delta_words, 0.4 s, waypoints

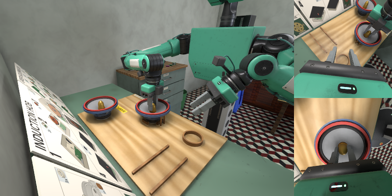R 23 329 588, 0 100 1, 64 0 77, 27. L 162 241 417, -70 70 12, 16 0 99, 41. Base. Camera 411, -1 43 90, 100 1 0

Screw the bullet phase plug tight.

R down 1 away 2 ccw 1 open 12 L right 0 tipaway 0 B500500500
